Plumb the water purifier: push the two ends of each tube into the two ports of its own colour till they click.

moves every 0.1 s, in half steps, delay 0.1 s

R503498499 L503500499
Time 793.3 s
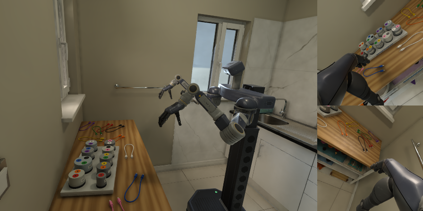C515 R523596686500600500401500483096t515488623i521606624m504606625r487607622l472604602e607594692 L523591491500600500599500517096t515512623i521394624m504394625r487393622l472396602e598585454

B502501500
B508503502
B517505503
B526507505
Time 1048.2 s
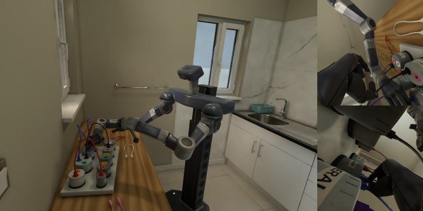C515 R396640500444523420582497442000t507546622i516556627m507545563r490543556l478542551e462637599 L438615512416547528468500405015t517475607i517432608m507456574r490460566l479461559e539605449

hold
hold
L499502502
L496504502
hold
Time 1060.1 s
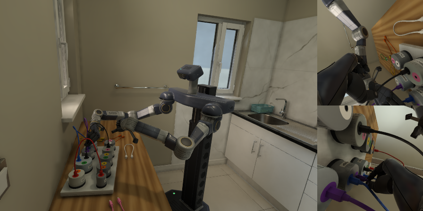C515 R395637501451555432581500441000t516548624i520558626m506544572r490540564l479540557e453621599 L437615513416547528468500405015t517475607i517432608m507456574r490460566l479461559e539606449

Rm500500497r500500497l501501498
Rm500500497l500500498
Rm500500497r500500497l500500498
Rm500500497l500500498
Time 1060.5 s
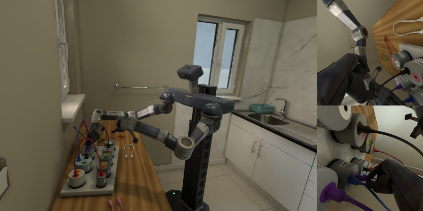C515 R395637501451555432581500441000t516548624i519558626m506544568r490540561l479540555e453622599 L437615513416547528468500405015t517475607i517432608m507456574r490460566l479461559e539606449

Rm500500497r500501497l500501498
Rm500500497l500501498
R501504503m500500497l500501498
R499512502m500501498r499501498
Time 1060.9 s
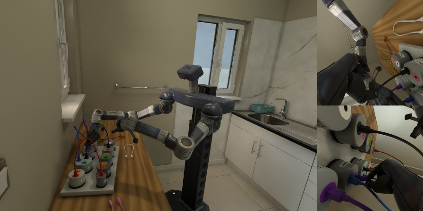C515 R395637501451555432581500441000t516548624i519558626m506544565r490541558l479541552e453622599 L437615513416547528468500405015t517475607i517432608m507456574r490460566l479461559e539606449

R500520500l500501499
R498528499m500501499r499501499
R497534498r500502499
hold
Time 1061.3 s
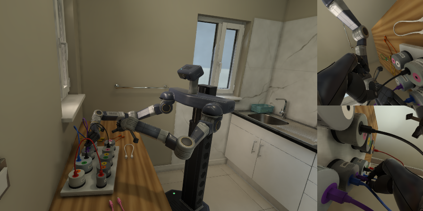C515 R395638501451553431581499441000t515548624i519558626m506545563r490542556l478542551e454623598 L437615513416547528468500405015t517475607i517432608m507456574r490460566l479461559e539606449

R497532501
hold
hold
hold
R495518504t505516493i501479491m500499501r500500501
